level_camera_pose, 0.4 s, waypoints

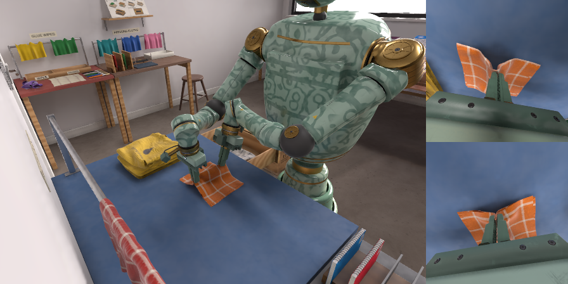R -87 560 719, 7 100 7, -64 -1 77, 4. L 11 557 809, -26 94 -20, 65 2 -76, 2. Base. Camera 1376, -2 50 87, 100 4 0
R478640430507600507436499577004 L503639452474594480565502424002 B500500500

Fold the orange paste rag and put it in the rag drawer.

R479631430506600506436499577006 L504631453478596483565501424000
